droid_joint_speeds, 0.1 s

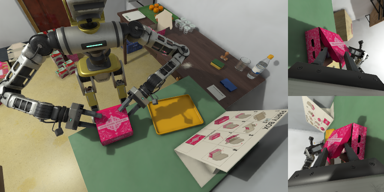R joints 29 52 -36 122 90 -44 34, 423 -74 959, 32 86 -40, 29 -49 -82, 54. L joints 49 60 -63 125 82 -27 49, 418 59 959, 37 -84 -40, -26 -51 82, 54. Torso joints 378. Base. Camera 735 -5 1570, -51 25 -82, 34 94 7

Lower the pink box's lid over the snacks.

[-0.16, 0.15, 0.15, -0.07, 0.32, 0.07, -0.40, 0.51, -0.02, 0.21, 0.01, 0.00, 0.45, 0.09, -0.43, 0.51, 0.000, 0.000, 0.000, 0.00]
